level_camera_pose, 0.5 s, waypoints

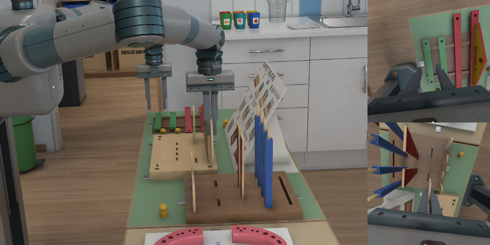R 57 508 1476, 0 100 1, -100 0 -1, 5. L -128 605 2067, 0 100 0, 100 0 1, 46. Base. Camera 660, -1 31 95, 100 4 0
R514627619500600501400500499005 L468651767500600500600500501046 B500500500

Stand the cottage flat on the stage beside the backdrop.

R506617647500600500400500499000
